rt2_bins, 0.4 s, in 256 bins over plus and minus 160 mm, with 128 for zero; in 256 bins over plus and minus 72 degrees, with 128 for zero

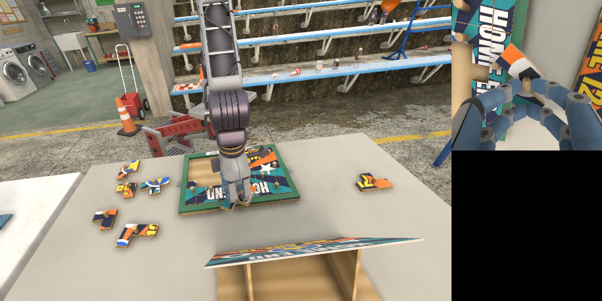R 657 -462 899, 0 0 -100, 78 -62 0, 8, tips 19 -12 146, 18 12 146, -18 6 143, -18 -6 144. Base. Camera 872 -768 1335, -48 63 -61, 83 55 -8

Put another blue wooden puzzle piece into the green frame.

0 94 135 128 127 128 187 255 128 128 128 128 128 128 128 128 128 128 128 128 128 128 128
